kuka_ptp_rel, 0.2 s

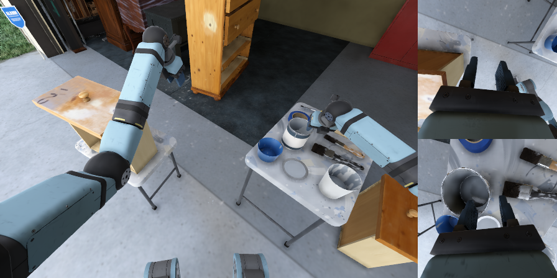R joints 26 47 -30 88 34 -71 -138, 654 -500 775, 42 -16 -89, -36 -93 0, 44. L joints 51 -7 -15 67 14 -98 165, 781 80 951, 29 -21 -93, -58 -82 0, 38. Torso joints 271. Camera 145 -5 1337, 64 -4 -76, -7 -100 0

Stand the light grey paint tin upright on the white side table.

R: PTP_REL {A1 -3.38, A2 2.74, A3 2.28, A4 7.90, A5 0.45, A6 -3.62, A7 3.01}
L: PTP_REL {A1 -0.02, A2 0.00, A3 -0.01, A4 -0.09, A5 -0.01, A6 0.09, A7 -0.02}
